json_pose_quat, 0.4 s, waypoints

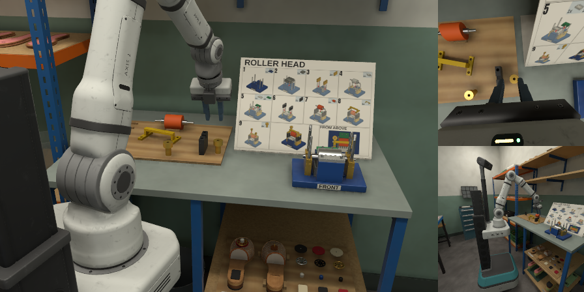R 583 12 130, 33 6 -94, 28 -96 4, 29. Base. Camera -446 -480 547, 83 38 -41, 42 -91 1
{"arm": {"position": [0.583, 0.012, 0.130], "rotation": [0.005, -0.975, -0.144, -0.171], "gripper": 0.029}, "base": [0.000, 0.000, 0.000]}

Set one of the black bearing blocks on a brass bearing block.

{"arm": {"position": [0.579, 0.048, 0.097], "rotation": [0.024, -0.974, -0.142, -0.175]}}
